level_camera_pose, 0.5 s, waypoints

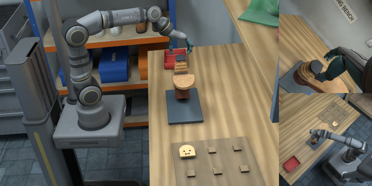R 95 748 1312, 0 100 0, 100 0 -1, 56, tips 13 5 104, 18 73 105, 3 74 105. Base. Camera 1002, -6 58 81, 99 10 0
R524687578500600500600500499056t500500500i500500500m500500500 B500500500

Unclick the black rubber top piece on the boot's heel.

R524694578500600500600500499056
